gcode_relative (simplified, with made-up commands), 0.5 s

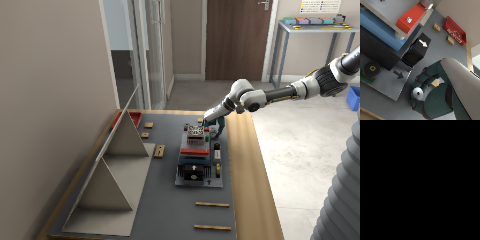R 419 -474 847, 0 0 -100, 95 -30 0, 16, tips 15 31 124, 24 61 125, 6 62 125, -10 40 60, -21 40 54. Base. Camera 728 378 1466, -17 -84 -52, -98 21 -2

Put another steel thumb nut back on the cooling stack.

G91 G1 X2.7 Y0.0 Z24.9 A0.1 B0.0 C1.0 S0.8
M100 (thumb) 0.5 2.2 -0.9
M100 (index) -0.6 -1.4 -0.8
M100 (ring) 0.1 0.8 -3.1
M100 (little) -0.4 1.0 -2.3
